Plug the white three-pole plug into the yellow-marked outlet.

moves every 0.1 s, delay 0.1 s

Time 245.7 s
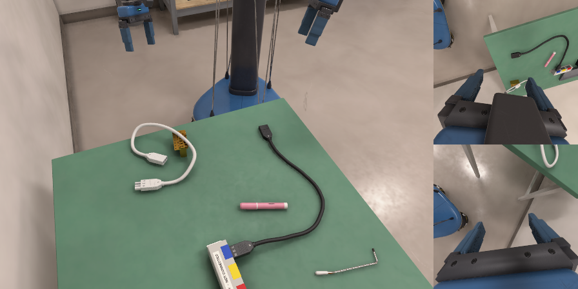C549 R433647487510593465448474418094e468603576 L561619452471592475498473404094e583595541

hold
B500502498
B501506493
B502513486
B503520478
B504526471
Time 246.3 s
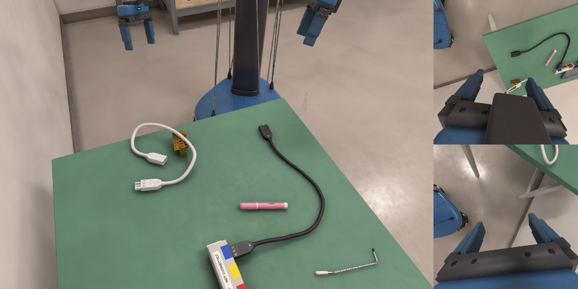C549 R433647489509593464446475420094e470603577 L559619450471592476495473404094e584595539

B506531465
B507537459
B508543452
B509547446
B511551441
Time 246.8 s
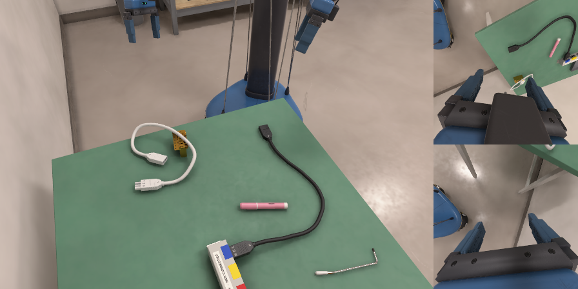C549 R435647500503593464434474430094e484603580 L554619442467592481480473406094e591595527

B512556437
B513559433
B513562429
B514565426
B515567424
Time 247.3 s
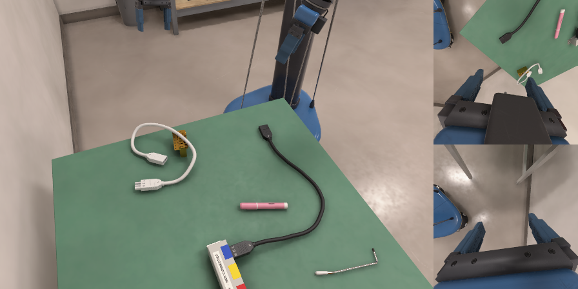C549 R442647516493593464418474449094e508603582 L542619430463592490457473414094e599595503

B515568422
B515570420
B516570421
B516569421
B515569421
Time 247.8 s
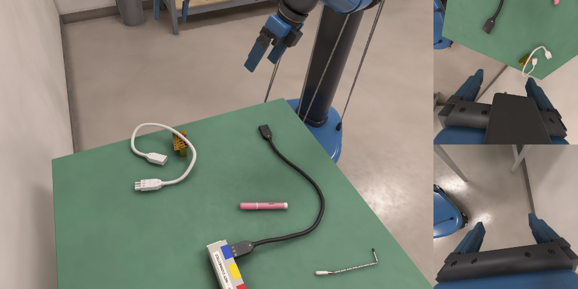C549 R455647533483593468406474476094e538603576 L524619420462592501433473431094e601595473

B514567424
B514565426
B514562429
B513560432
B512556436
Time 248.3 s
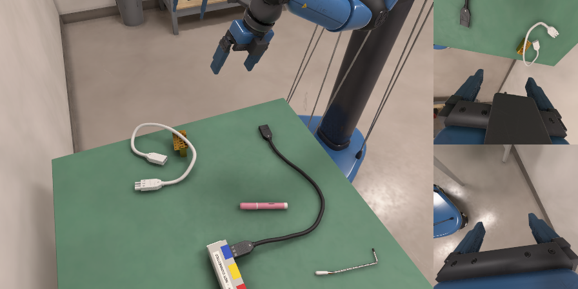C549 R471647544474593474403474504094e563603562 L506619417464592512416473453094e594595445

B510552441
B509547446
B508543452
L500499502 B507537458
B506532464
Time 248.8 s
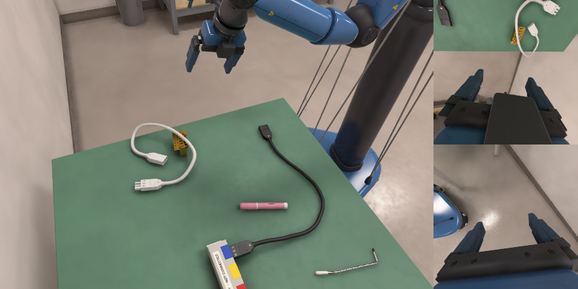C549 R484647549469593480406474524094e579603546 L491619417467592520408473471094e583595426

B505526470
B503520478
B502513485
B501507492
hold
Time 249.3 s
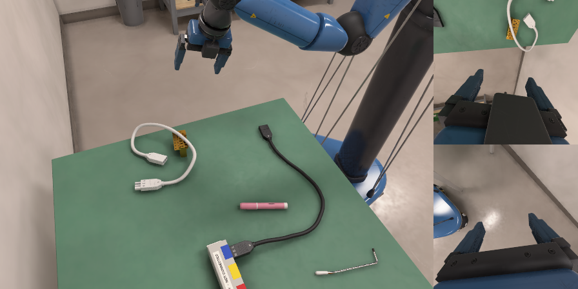C549 R490647551468593483409474532094e585603538 L485619418469592523406473480094e577595418

B500500499
B500501498
B500503497
B500504497
B501505496
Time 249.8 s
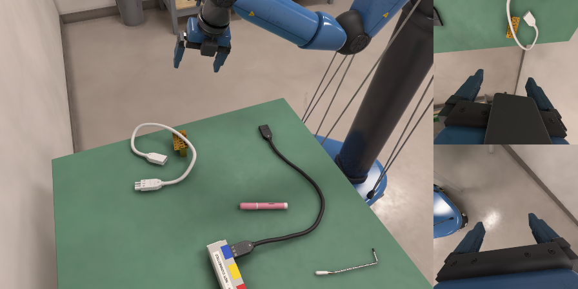C549 R491647552468593483409475533094e585603537 L485619420469592523406473481094e576595417

B501505494
B501506493
B501507493
B501507492
B501507491
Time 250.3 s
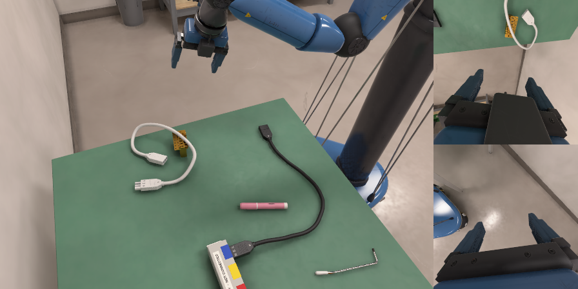C549 R492647551467593484410475535094e586603535 L483619419470592523405473483094e574595415

B501509490
B502510489
B502510489
B502509489
B501510489
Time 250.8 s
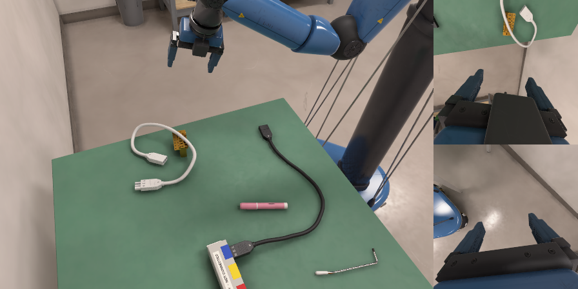C549 R495647552467593485411474539094e588603532 L481619420471592525405473487094e572595413

B501510489
B502510488
B502510488
B501511488
B501511489
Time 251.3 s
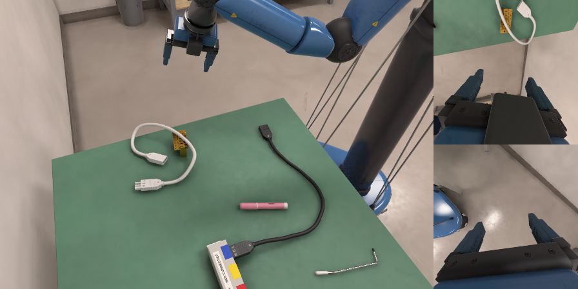C549 R498647552466593487413474543094e590603528 L478619421472592526404473491094e569595410

B502510489
B502509489
B502509489
B501509490
B501509491
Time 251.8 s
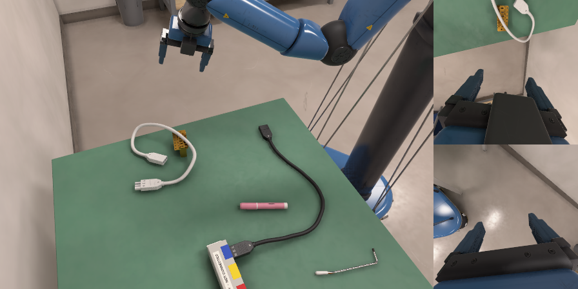C549 R501647552466593488415474546094e592603524 L475619423473592527404473495094e565595407

B501508491
B501507491
B501507493
B501506494
B501505494
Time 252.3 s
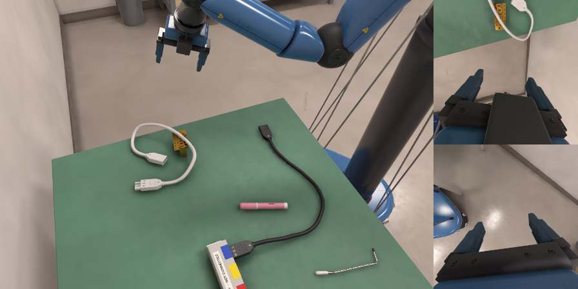C549 R503647552465593489417474549094e594603521 L473619423474592528404473498094e563595405

B501504495
B501503496
B500502497
hold
hold
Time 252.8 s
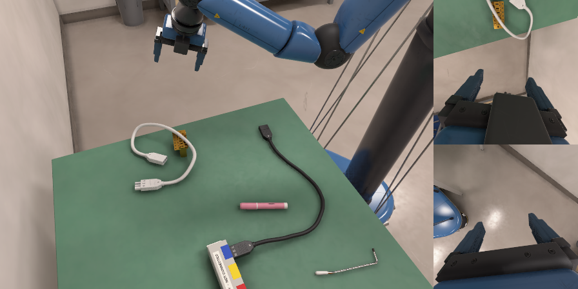C549 R504647552465593490417475550094e594603520 L472619424474592528404473500094e561595404

hold
hold
hold
hold
hold
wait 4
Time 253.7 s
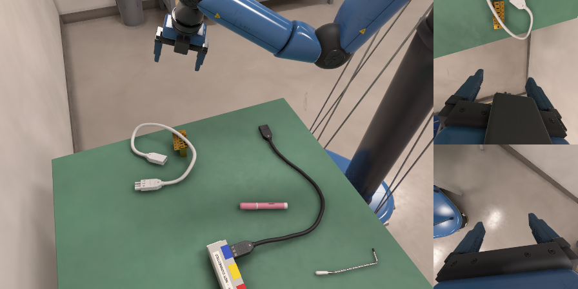C549 R504647552465593490417474550094e594603520 L472619424474592528404473500094e561595404

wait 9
L499501495498502502460
L497504490495505504460
L495508482491510506460
L493512474488515508460
L490518465483519511468
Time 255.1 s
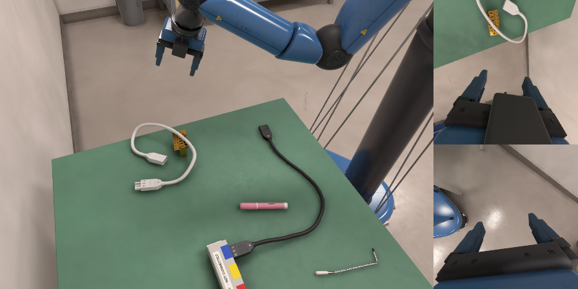C549 R504647552465593490417474550094e594603520 L471621420471593524406468510071e562595404

L488522459479523512500
L488526457476526511500
L487529456473527509500
L487531457472528507500
L488533458473528505500
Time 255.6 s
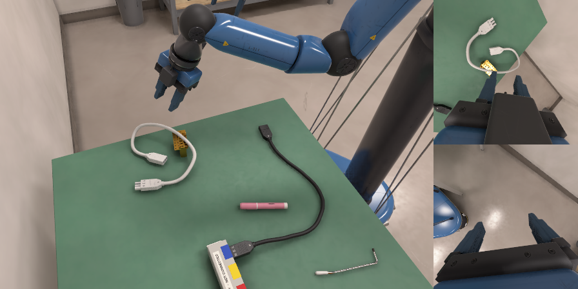C549 R505647552465593490417474550094e594603520 L465634398460591501429468563039e567597401

L490533461474526504500
L491531464475525502500
L492527471478521501500
L493521477483516501500
L496515485488511500500
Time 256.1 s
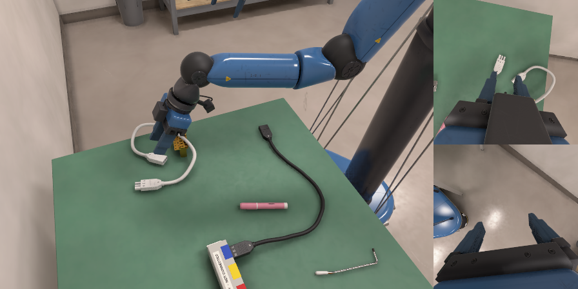C549 R504647552465593490417474550094e594603520 L460651377451585481470504595039e568598398

L498509491492507500500
L499504496
hold
L500499500500500500500
hold
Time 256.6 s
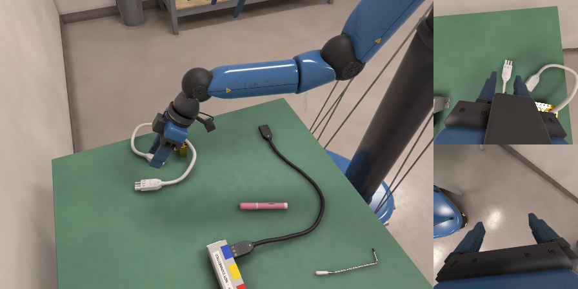C549 R504647552465593490417474550094e594603520 L458656372449582476482517597039e567597397

R500500500 L500501500
R500505500e500505500 L500505500e500505500
R500513500e500513500 L501513500e500513500
R500520500e500519500 L501520500e500519500
R500522500e500521500 L500522500e499520500
R500521500e500521500 L499521500e499520500
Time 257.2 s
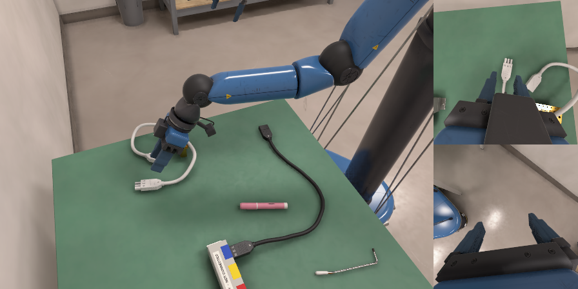C549 R504653552465593490417475550094e594608520 L459662373449582476482516597039e567602397

R500516500e500520500 L500516500e500520500
R501508500e500512500 L500507500e500513500
hold
hold
R500500500
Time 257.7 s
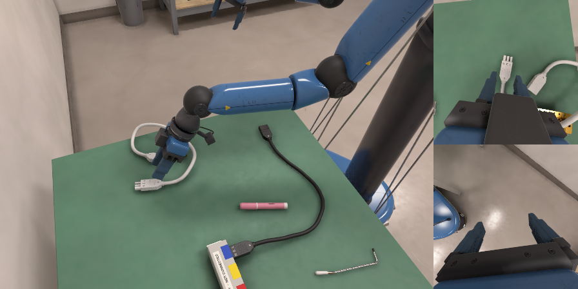C549 R504660552465593490417474550094e594616520 L458668373449582476482517597039e567610397

hold
L500501500
L499504499
L496507498
L492512497501500500500
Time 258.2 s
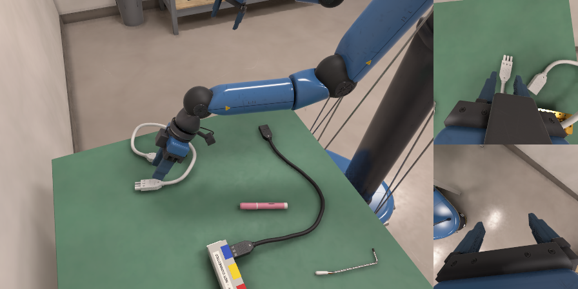C549 R504660552465593490417474550094e594615520 L458670372449582476482517597039e566609397

L488518495502501500500
L488519495
L490516496
L493511497
L496506498
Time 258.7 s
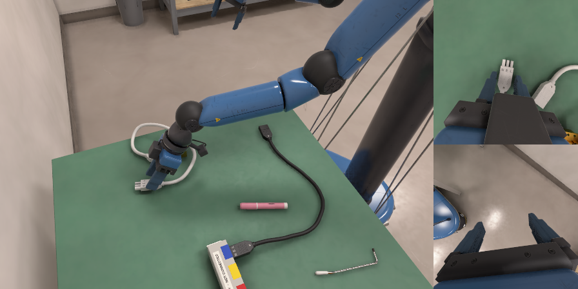C549 R504660552465593490417474550094e594615520 L453678370449583478482515597039e558605395

L498503499
hold
hold
L500500500500500500461
hold
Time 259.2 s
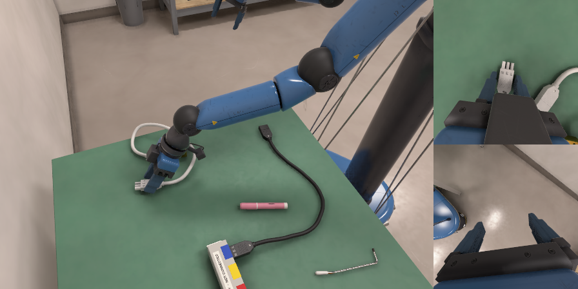C549 R505660552465593490417474550094e594615520 L451680370448583478482515597039e556604394

hold
hold
L500500500
hold
hold
L500496500
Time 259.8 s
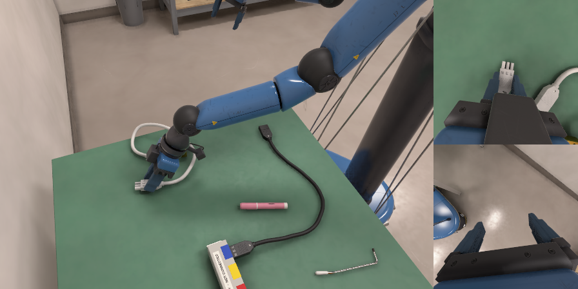C549 R504660552465593490417474550094e594615520 L451680370448583478482515597029e556604394

L500492500
L500484500
L500477500
L500470500
L500463500
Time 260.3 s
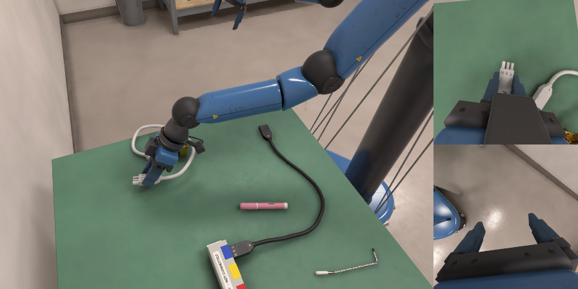C549 R504660552465593490417474550094e594615520 L451672370448583478482515597029e558605395

L500459499
L500458497
L499456495
L499455492
L500455488
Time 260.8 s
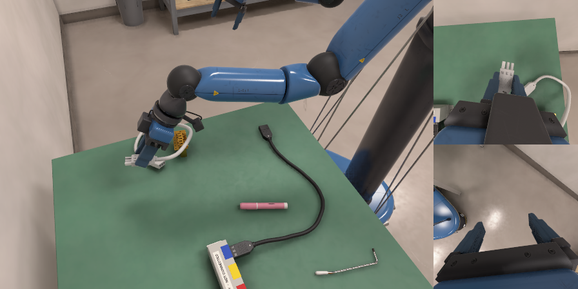C549 R504660552465593490417475550094e594615520 L451648368448583478482515597029e561607395

L502456484500499499500
L505459479
L510463475501498500500
L518470472501497500500
L525477470500497500500
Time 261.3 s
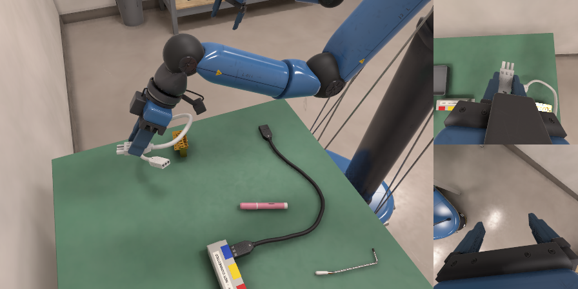C549 R504660552465593490417475550094e594615520 L456625355449583477480515597029e558604389

L532486470501497499500
L538492471501496499500
L542496472501496499500
L544499473501496499500
L545500473501496499500
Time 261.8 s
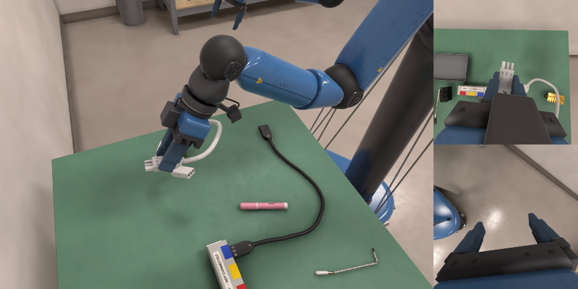C549 R504660552465593490417475550094e594615520 L478621340452584475473514595029e569609386

L545501473501495499500
L546501473502495498500
L545501473502496498500
L544502474501496499500
L543504475501496499500
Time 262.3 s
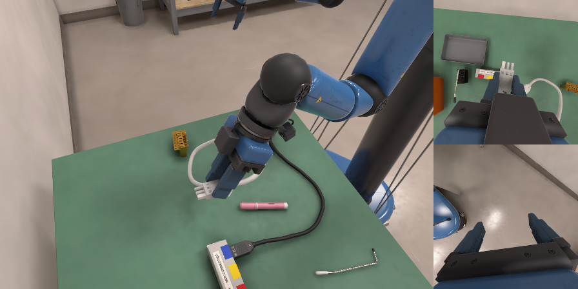C549 R504660552465593490417474550094e594615520 L500621327455585473467512594029e579613384

L539507477501497499500
L534510480502498499500
L527512484502498500500
L519512489
L512510493
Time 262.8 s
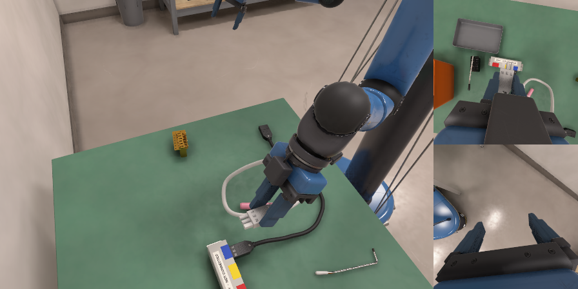C549 R504660552465593490417474550094e594615520 L519626316457586473462510592029e589615385

L506506496
L503503499
hold
L500499500501500500500
L500499500
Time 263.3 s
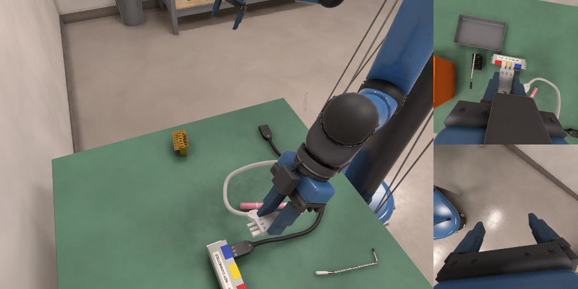C549 R504660552465593490417474550094e594615520 L522629315457586473462510592029e591615386

hold
hold
hold
hold
hold
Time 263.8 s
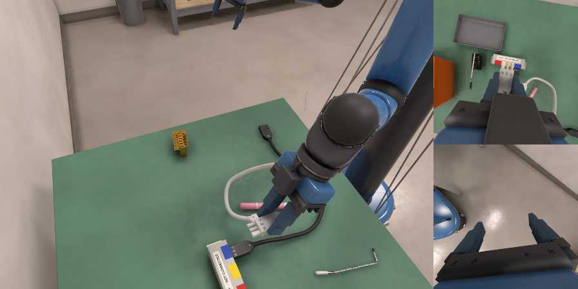C549 R504660552465593490417474550094e594615520 L522629315457586474462509592029e591615386

hold
hold
hold
hold
hold
hold
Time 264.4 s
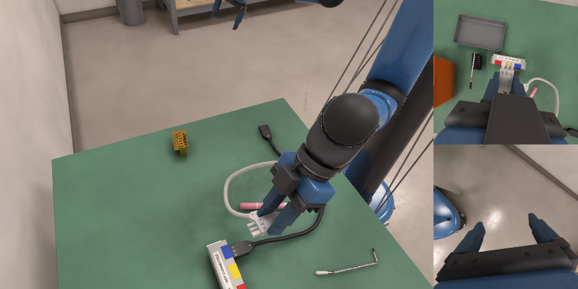C549 R504660552465593490417474550094e594615520 L522629315457586474462509592029e591615386

hold
L500500500
L500505500
L500511500501500500500
L501520500502500500500
L501529499503500500500
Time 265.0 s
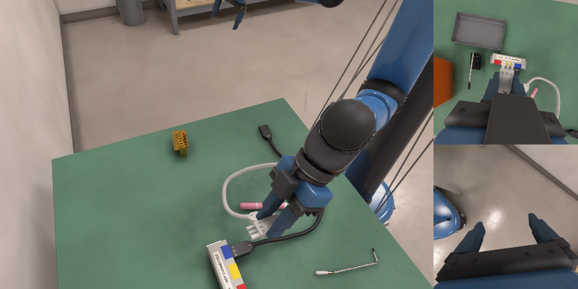C549 R504660552465593490417474550094e594615520 L522633314457587474462509592029e591616386

L500538499503500500500
L500544500504501500500
L501545500504501500500
L501543499503500500500
L500540500502500500500
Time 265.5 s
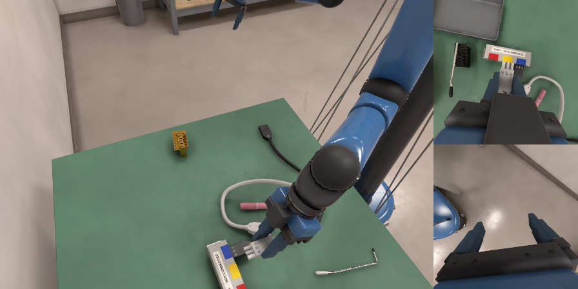C549 R504660552465593490417474550094e594615520 L522655314457588481463502593029e594616389

L500536500502500500500
L500529500
L501522500
L501515500
L501509500
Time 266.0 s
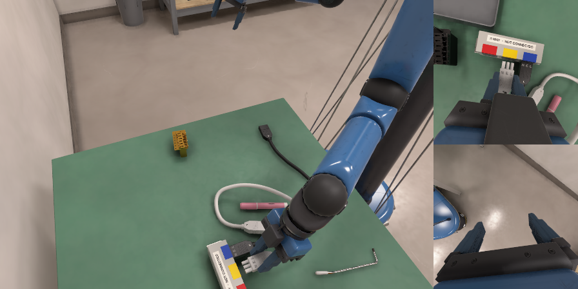C549 R504660552465593490417474550094e594615520 L522673314457588483463500593029e594616389

L500503500
hold
hold
L499503500
L498506499500501500500
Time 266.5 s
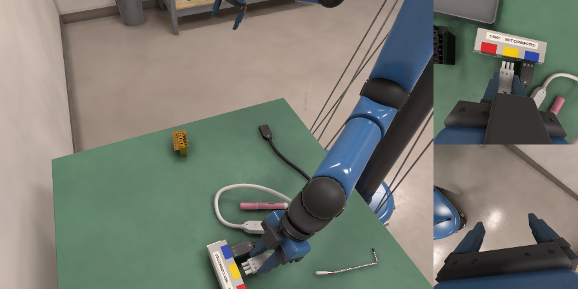C549 R504660552465593490417474550094e594615520 L522674314457588482463501593029e594616389

L496505499
L495504498
L494503498
L494500498500500501500
L495499499
